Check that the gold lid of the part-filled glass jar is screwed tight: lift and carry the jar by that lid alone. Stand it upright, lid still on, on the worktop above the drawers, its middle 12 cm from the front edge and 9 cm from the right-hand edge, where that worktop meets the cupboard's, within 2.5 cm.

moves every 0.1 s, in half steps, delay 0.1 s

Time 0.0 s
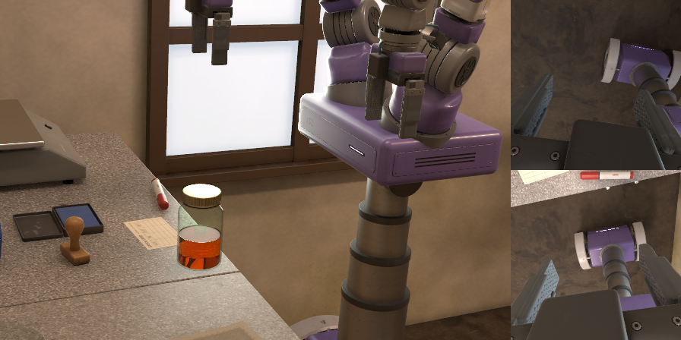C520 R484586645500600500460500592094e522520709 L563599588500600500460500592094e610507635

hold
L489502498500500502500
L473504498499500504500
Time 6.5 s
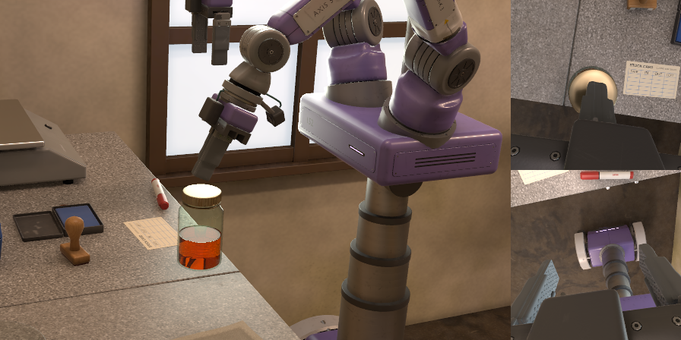C520 R484586645500600500460500592094e522520709 L485621576460590482460500592000e566527611

L500500500500500500540
L500500500500500500540
L500500500500500500540
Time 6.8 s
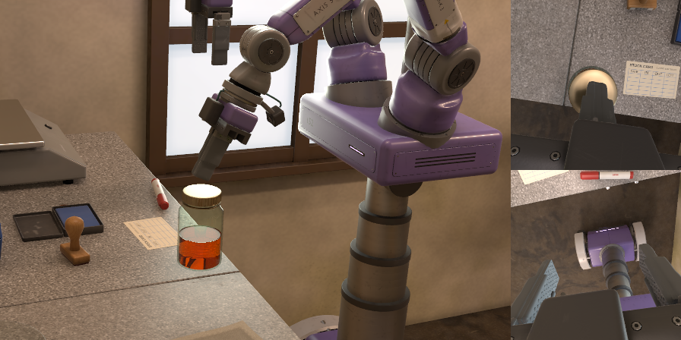C520 R484587645500600500460500592094e522520709 L485621576460590482460500592001e566527611

L500500500500500500540
L500500500500500500540
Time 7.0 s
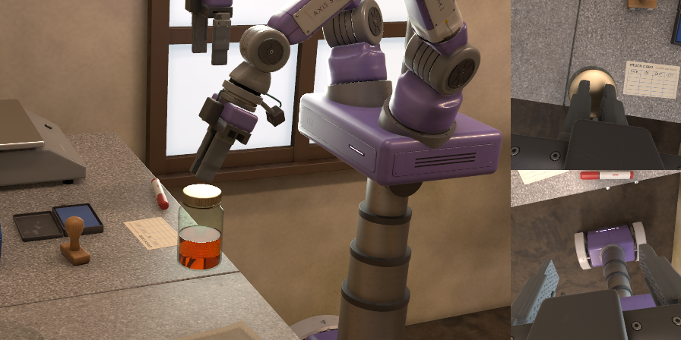C520 R484587645500600500460500592094e522520709 L485621576460590482460500592037e566527611

L500500500500500500540
L500500500500500500540
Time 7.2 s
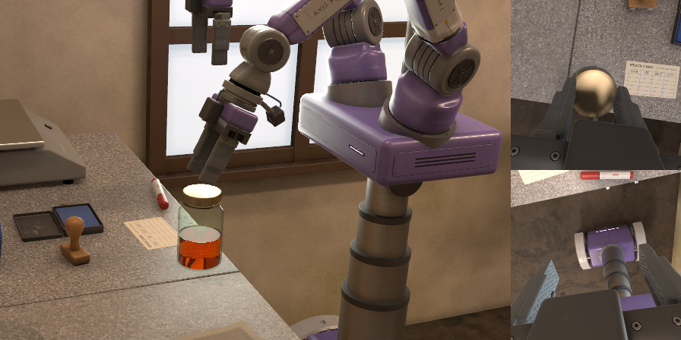C520 R484587645500600500460500592094e522520709 L485621576460590482460500592059e566527611

L500500500500500500528
hold
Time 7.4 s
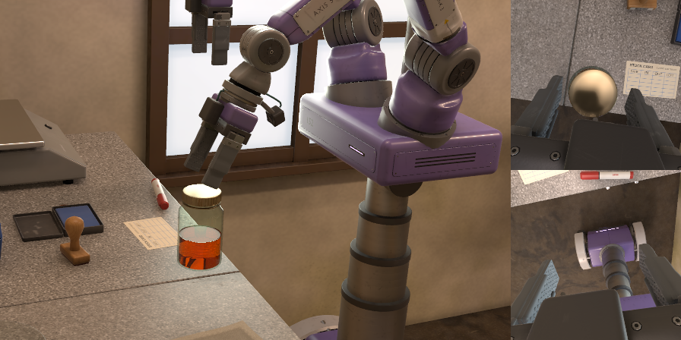C520 R484587645500600500460500592094e522520709 L485621576460590482460500592088e566527611

hold
hold
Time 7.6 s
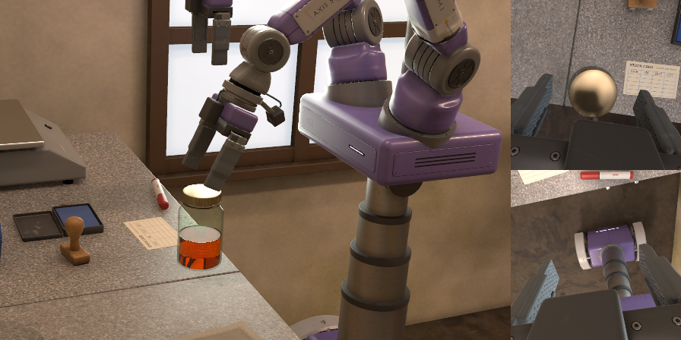C520 R484587645500600500460500592094e522520709 L485621576460590482460500592094e566527611

L505498503
L514496505
L514506505
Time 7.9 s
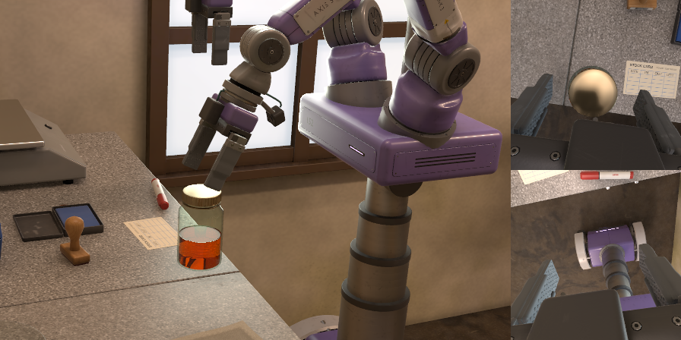C520 R484587645500600500460500592094e522520709 L486621577460590482460500592094e567526611

L507524502
L498538499
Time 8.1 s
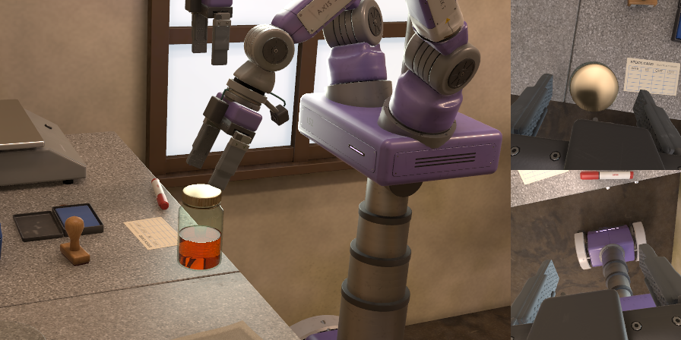C520 R484586645500600500460500592094e522520709 L487621577460590482460500592094e567526611

L491538496
L488530495
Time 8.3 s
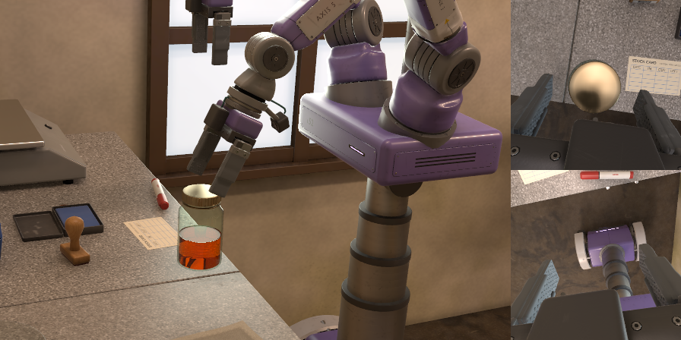C520 R484587645500600500460500592094e522520709 L486627577460590483460500592094e565528610

L491518496
L495510497
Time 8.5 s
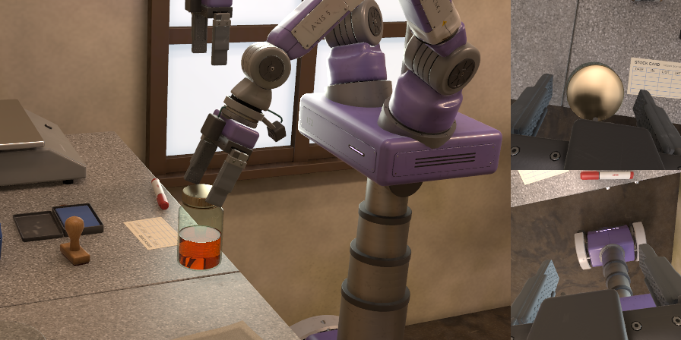C520 R484587645500600500460500592094e522520709 L485629576460590483460500592094e563530609

hold
hold
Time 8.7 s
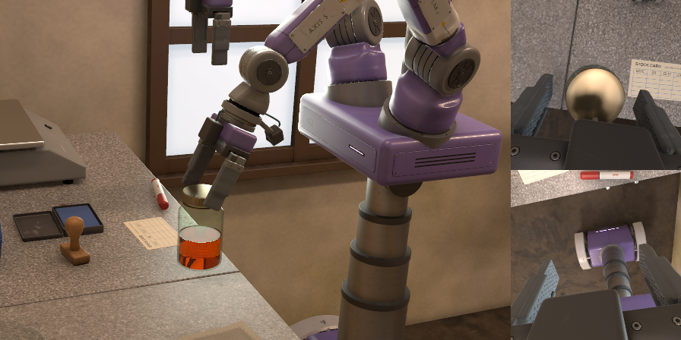C520 R484586645500600500460500592094e522520709 L485629576460590482460500592094e563530609

L500500502500500500460
L500500502500500500460
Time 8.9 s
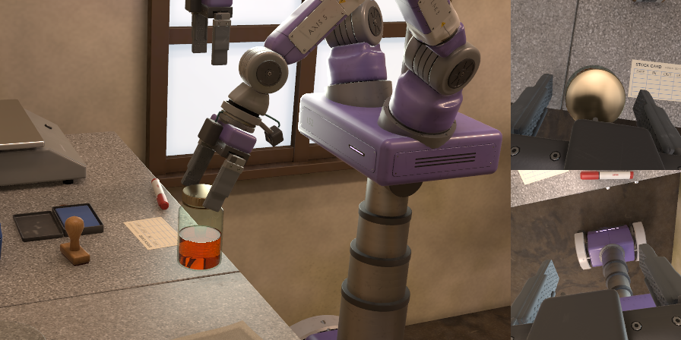C520 R484586645500600500460500592094e522520709 L485629576460590482460500592094e563530609

L500500500500500500460
hold
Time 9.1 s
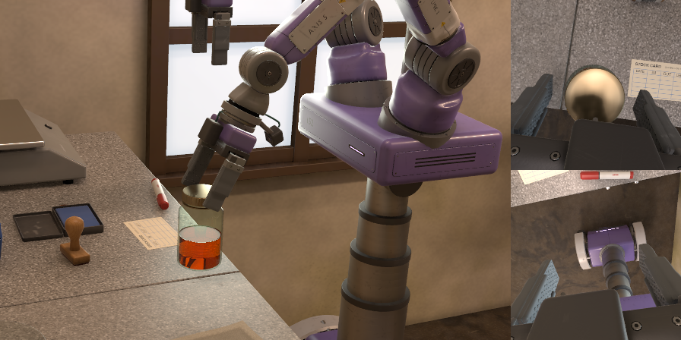C520 R484586645500600500460500592094e522520709 L485629576460590482460500592092e563530609

L500500500500500500460
L500500500500500500460
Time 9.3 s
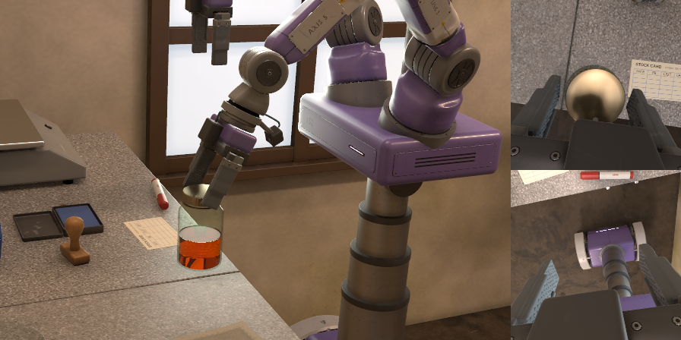C520 R484587645500600500460500592094e522520709 L485629576460590482460500592064e563530609

L500500500500500500460
L500500500500500500490
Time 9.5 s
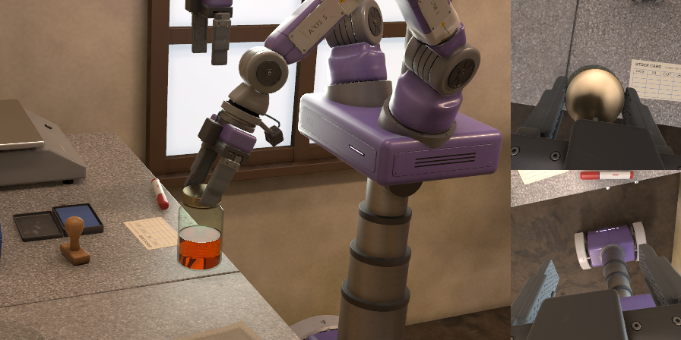C520 R484587645500600500460500592094e522520709 L485629576460590482460500592063e563530609

L500500500500500500490
L500500500500500500490
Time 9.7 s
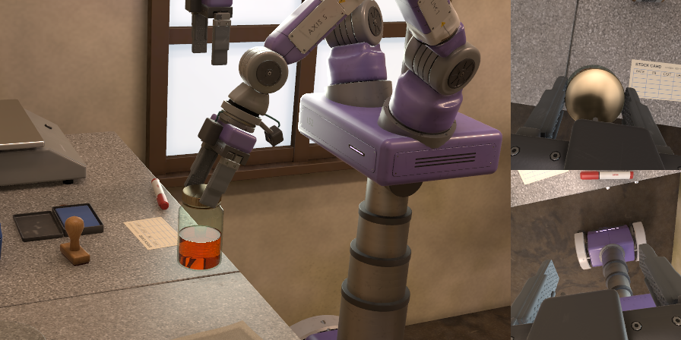C520 R484587645500600500460500592094e522520709 L485629576460590482460500592063e563530609

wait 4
L500492500
L500484500
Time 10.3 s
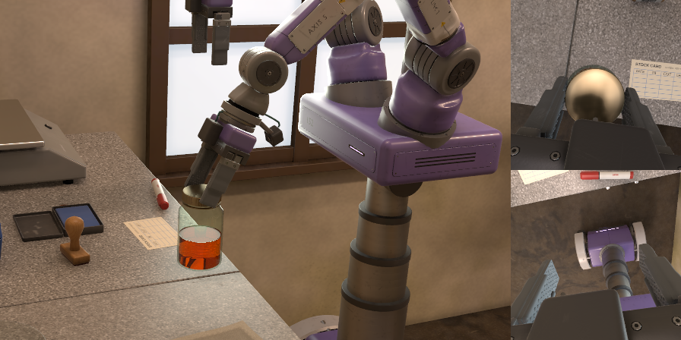C520 R484587645500600500460500592094e522520709 L485629576460590482460500592063e563530609

L498466500
L498456500
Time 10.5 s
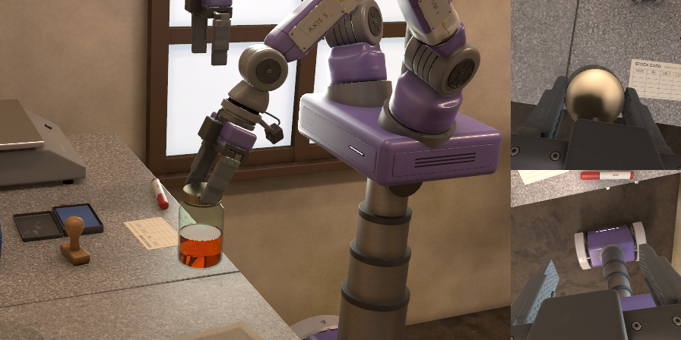C520 R484587645500600500460500592094e522520709 L485627576460590483460500592063e564529610

L500456500
L502470500
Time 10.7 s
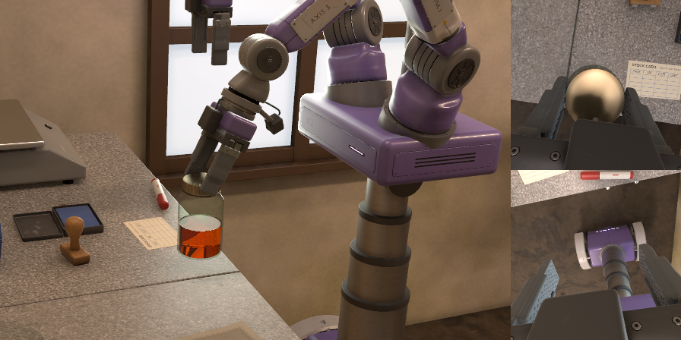C520 R484586645500600500460500592094e522520709 L485622576460590482460500592063e566527611

hold
hold
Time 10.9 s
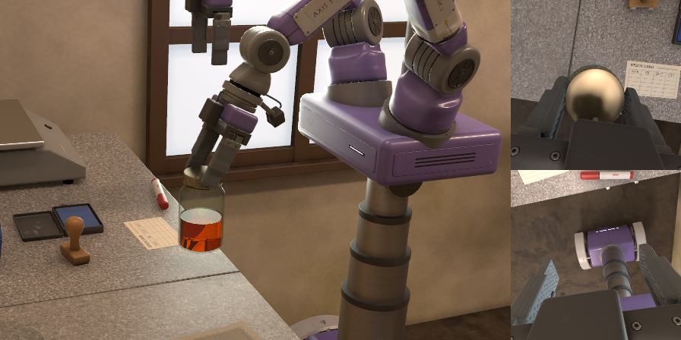C520 R484587645500600500460500592094e522520709 L485621576460590482460500592063e566527611

hold
L500492492
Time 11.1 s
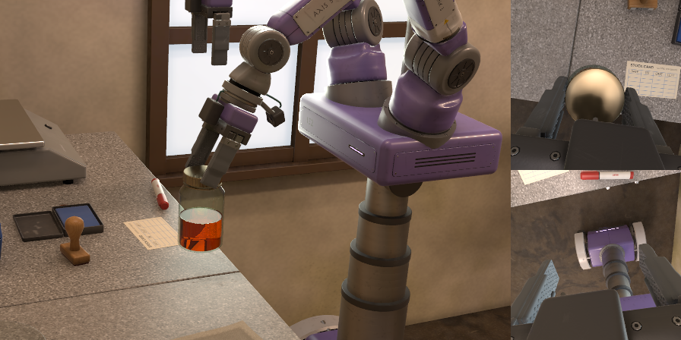C520 R484587645500600500460500592094e522520709 L485621576460590482460500592063e566527611

L499486480
L498478459
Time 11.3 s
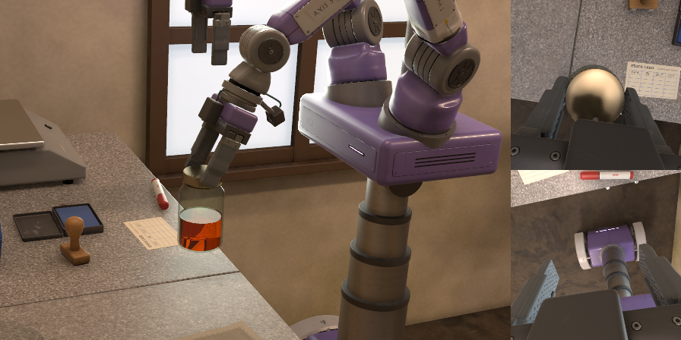C520 R484587645500600500460500592094e522520709 L485619573460590483460500592063e567527610

L500476440
L499474420
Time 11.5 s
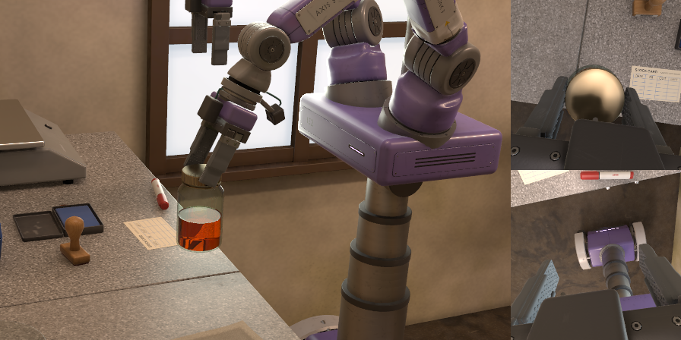C520 R484587645500600500460500592094e522520709 L485617568460590483460500592063e567529607

L499478408
L498486404
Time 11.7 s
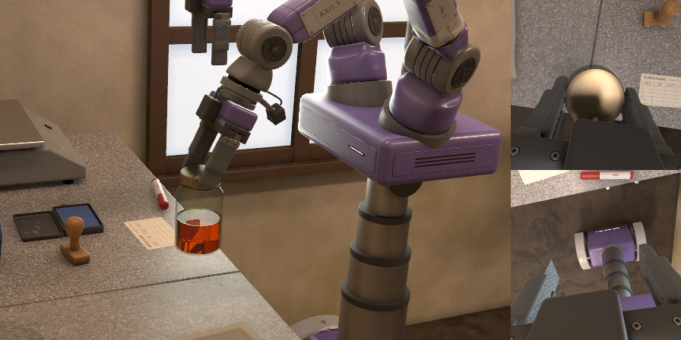C520 R484587645500600500460500592094e522520709 L485615556460590483460500592063e567533604

L496498406
L497514418
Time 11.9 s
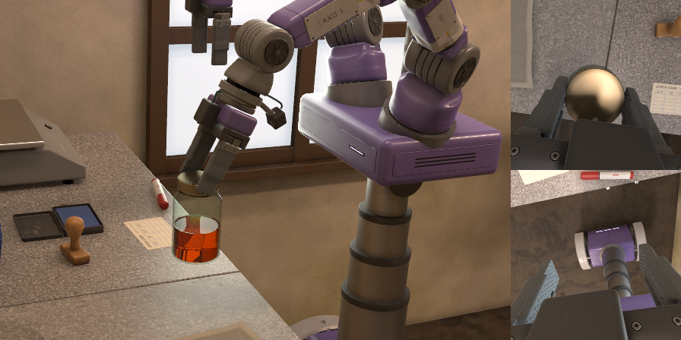C520 R484587645500600500460500592094e522520709 L484615548460590483460500592063e566539600

L498528433
L499540453
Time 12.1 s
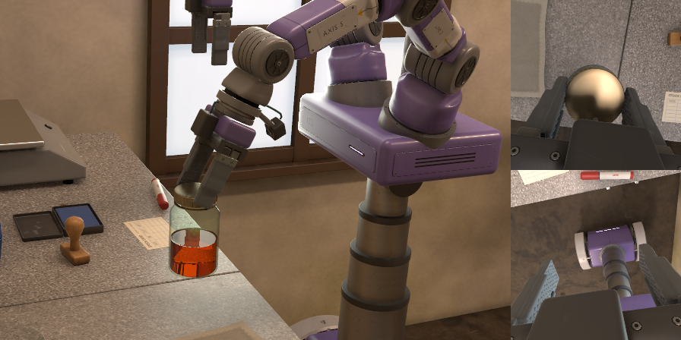C520 R484587645500600500460500592094e522520709 L484620540460590483460500592063e564546596

L499544471
L499538488
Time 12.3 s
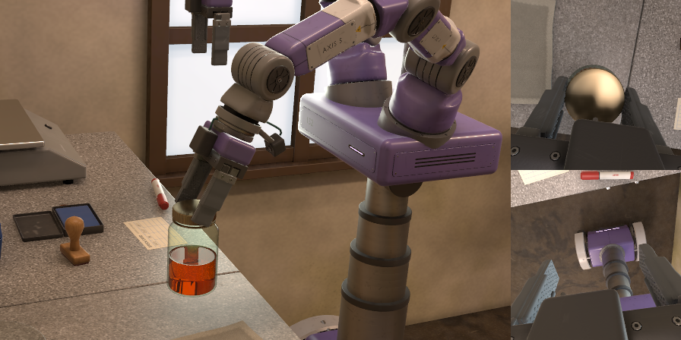C520 R484587645500600500460500592094e522520709 L484625537460590483460500592063e562551594

L501530496
L500520500
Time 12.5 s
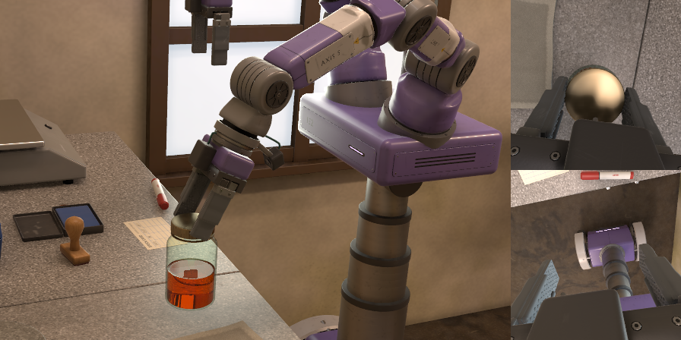C520 R484587645500600500460500592094e522520709 L484628537460590482460500592063e562553594

L500512500
hold
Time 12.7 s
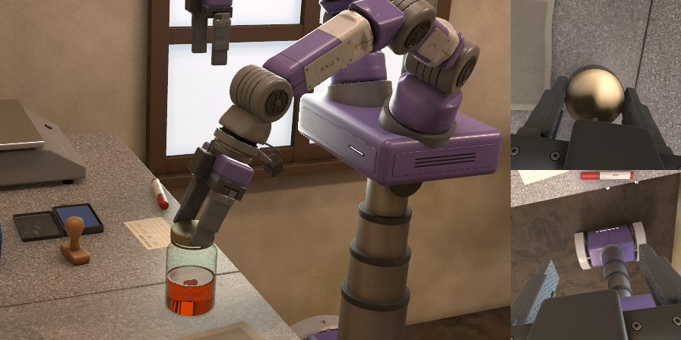C520 R484587645500600500460500592094e522520709 L484629537460590482460500592063e562554593

hold
L502502500500500500531
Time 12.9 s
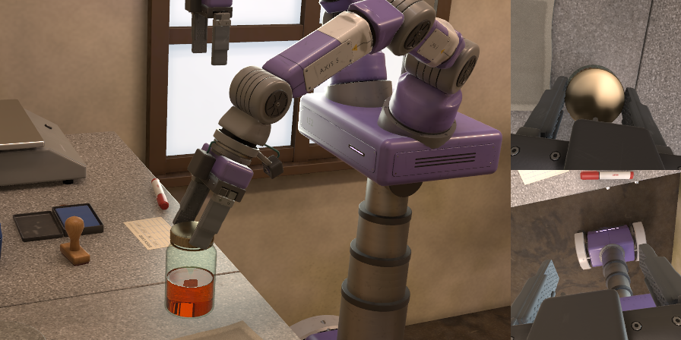C520 R484587645500600500460500592094e522520709 L484629537460590482460500592063e562554593

hold
hold
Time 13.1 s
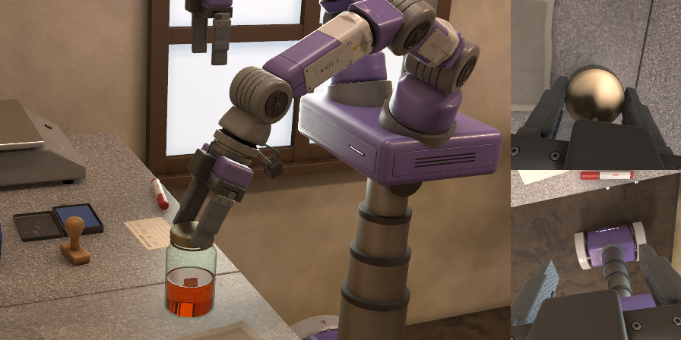C520 R484586645500600500460500592094e522520709 L484629537460590482460500592069e562554593

hold
hold
